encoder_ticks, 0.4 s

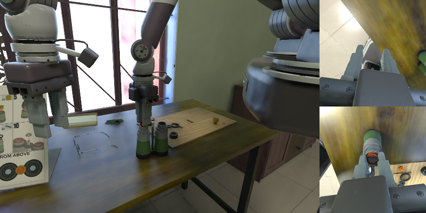R joints -27 52 12 91 0 24 -42, 440 7 137, 0 0 -100, 93 -36 0, 22. L joints 14 31 26 88 0 35 0, 466 293 226, 0 0 -100, 25 -97 0, 36. Torso joints 785. Base. Camera 133 481 382, 44 -84 -33, -88 -47 3
1738,2641,2186,3088,2044,2326,1575,22,2213,2398,2347,3049,2053,2446,2047,36,785,0,0,2048

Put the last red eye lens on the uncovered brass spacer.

1738,2649,2187,3083,2045,2324,1574,36,2213,2398,2347,3049,2052,2446,2048,36,785,0,0,2048
